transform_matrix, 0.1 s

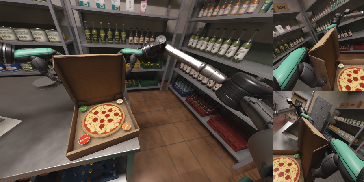R 596 -108 1080, -1 52 -86, 47 76 45, 36, tips 13 9 124, 15 77 125, 6 43 68, -10 41 62, -21 40 56. L 587 108 1085, 4 -52 -85, -53 71 -46, 40, tips 14 -8 124, 15 -80 125, 6 -44 76, -10 -40 66, -22 -39 60. Base. Head -20 25. Camera 169 -32 1258, 76 -31 -58, -34 -94 6
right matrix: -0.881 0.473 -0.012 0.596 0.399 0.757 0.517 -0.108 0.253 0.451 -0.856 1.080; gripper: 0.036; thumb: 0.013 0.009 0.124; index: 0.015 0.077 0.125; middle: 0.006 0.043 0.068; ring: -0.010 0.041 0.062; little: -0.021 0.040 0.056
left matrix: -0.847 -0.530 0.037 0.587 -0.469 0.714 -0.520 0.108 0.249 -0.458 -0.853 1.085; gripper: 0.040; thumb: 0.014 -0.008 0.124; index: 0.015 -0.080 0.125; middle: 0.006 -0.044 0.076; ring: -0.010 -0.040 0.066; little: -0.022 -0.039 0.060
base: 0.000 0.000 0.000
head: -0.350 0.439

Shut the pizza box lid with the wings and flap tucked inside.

right matrix: -0.906 0.423 0.012 0.573 0.366 0.768 0.526 -0.104 0.213 0.481 -0.850 1.070; gripper: 0.022; thumb: 0.015 0.015 0.124; index: 0.015 0.080 0.125; middle: 0.006 0.043 0.076; ring: -0.010 0.040 0.066; little: -0.021 0.039 0.059
left matrix: -0.871 -0.486 0.067 0.567 -0.444 0.723 -0.529 0.105 0.209 -0.491 -0.846 1.074; gripper: 0.023; thumb: 0.017 -0.020 0.124; index: 0.014 -0.080 0.125; middle: 0.006 -0.044 0.075; little: -0.021 -0.039 0.060
